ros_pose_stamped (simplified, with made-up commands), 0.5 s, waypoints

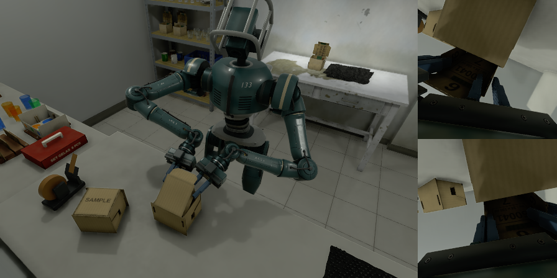R 547 -72 141, 97 -2 -25, 2 100 -3, 2. L 552 34 140, 92 -30 -24, 25 95 -20, 22. Base. Camera 1003 312 782, -71 -34 -62, -43 90 0
right_pose: {position: {x: 0.5473, y: -0.0720, z: 0.1415}, orientation: {x: -0.003, y: 0.791, z: -0.018, w: 0.612}}
right_gripper: {position: 0.0022}
left_pose: {position: {x: 0.5522, y: 0.0337, z: 0.1402}, orientation: {x: 0.041, y: 0.787, z: -0.157, w: 0.595}}
left_gripper: {position: 0.0221}
base: {forward: 0.0000, left: 0.0000, turn_left: 0.000}

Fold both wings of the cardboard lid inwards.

right_pose: {position: {x: 0.5479, y: -0.0719, z: 0.1398}, orientation: {x: -0.004, y: 0.793, z: -0.018, w: 0.608}}
right_gripper: {position: 0.0000}
left_pose: {position: {x: 0.5190, y: 0.0445, z: 0.1424}, orientation: {x: 0.052, y: 0.804, z: -0.170, w: 0.567}}
left_gripper: {position: 0.0218}
base: {forward: 0.0000, left: -0.0001, turn_left: 0.000}
